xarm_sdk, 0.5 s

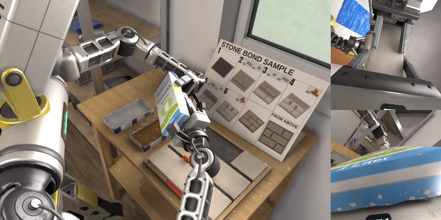R 406 87 244, -5 100 9, 52 -5 85, 52. L 387 113 257, -64 -69 35, 52 -5 85, 93. Base. Camera 234 -462 726, 18 73 -66, 97 -24 0
right.set_servo_cartesian([406.0, 87.4, 244.4, 84.2, -31.0, -174.2])
right.set_gripper_position(404)
left.set_servo_cartesian([387.4, 113.4, 257.3, 67.7, 22.7, -51.9])
left.set_gripper_position(716)
base.move(0.0, 0.0, 0.0)

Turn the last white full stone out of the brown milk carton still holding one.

right.set_servo_cartesian([392.0, 88.8, 233.4, 68.2, -65.4, -161.5])
left.set_servo_cartesian([384.7, 112.9, 256.2, 32.0, 43.2, -71.8])
left.set_gripper_position(609)
